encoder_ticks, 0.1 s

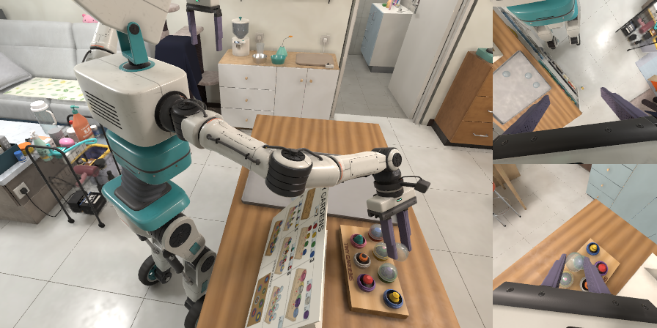R joints 94 95 -107 73 -119 80 97, 253 -805 125, -20 -48 -85, -92 39 0, 44. L joints 143 16 -114 72 140 -101 51, 432 89 468, 0 0 -100, 0 100 0, 128. Torso joints 390. Base. Camera -345 -760 781, 60 50 -63, 64 -77 0
3117,3131,834,2883,696,2958,3155,44,3679,2225,756,2872,3639,897,2627,128,390,0,0,2048

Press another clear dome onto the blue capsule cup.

3141,3153,808,2832,699,2975,3180,34,3678,2226,755,2876,3638,900,2629,128,392,0,0,2048
